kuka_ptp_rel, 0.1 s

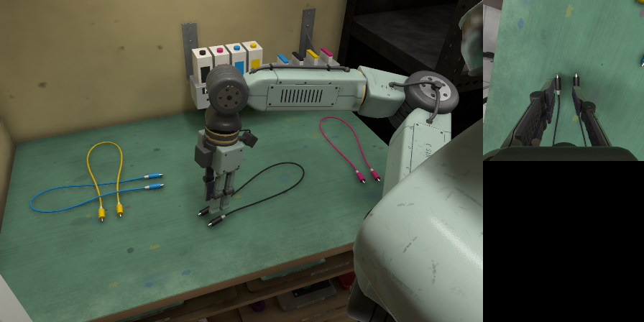R joints 64 103 -75 123 113 -87 -28, 611 37 64, 0 16 -99, 100 -2 0, 28. Torso joints 592. Base. Camera 128 339 628, 61 -47 -63, -61 -79 0

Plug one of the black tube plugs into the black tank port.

PTP_REL {A1 0.38, A2 -0.32, A3 -0.08, A4 0.49, A5 -0.18, A6 0.01, A7 -0.43}
